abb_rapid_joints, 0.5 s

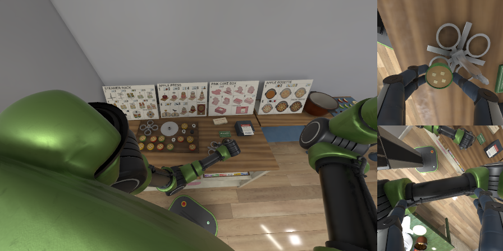R joints -4 76 129 -3 115 2, 274 -203 1500, 0 0 -100, 100 0 0, 126, tips 0 -75 146, 12 74 147, -12 74 147. L joints -29 9 87 -32 -71 -126, 536 36 864, 0 0 -100, 93 38 0, 43, tips 0 30 145, 12 -30 146, -12 -31 146. Torso joints 709. Base. Head 33 54. Camera 96 40 1706, 49 32 -81, 54 -84 0
T_ROB_R: MoveAbsJ [-4.0,76.2,129.2,-2.8,114.7,1.9], vmax, fine, tool0;
T_ROB_R: g_MoveTo 126.1;
T_ROB_R: Set_thumb [0.0,-74.8,145.6];
T_ROB_R: Set_index [11.5,73.6,146.7];
T_ROB_R: Set_middle [-11.5,73.6,146.7];
T_ROB_L: MoveAbsJ [-28.6,9.2,87.4,-31.7,-71.5,-125.7], vmax, fine, tool0;
T_ROB_L: g_MoveTo 42.8;
T_ROB_L: Set_thumb [0.0,29.6,144.6];
T_ROB_L: Set_index [11.5,-29.9,146.5];
T_ROB_L: Set_middle [-11.5,-30.7,146.3];
Set_torso [709.4];
Set_base [0.0,0.0,0.0];
Set_head [33.0,54.0];

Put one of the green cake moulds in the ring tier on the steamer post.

T_ROB_L: MoveAbsJ [-28.5,9.2,85.4,-32.0,-69.8,-124.8], vmax, fine, tool0;
T_ROB_L: g_MoveTo 28.2;
T_ROB_L: Set_thumb [0.0,18.1,141.5];
T_ROB_L: Set_index [11.5,-19.0,144.4];
T_ROB_L: Set_middle [-11.5,-19.8,144.3];
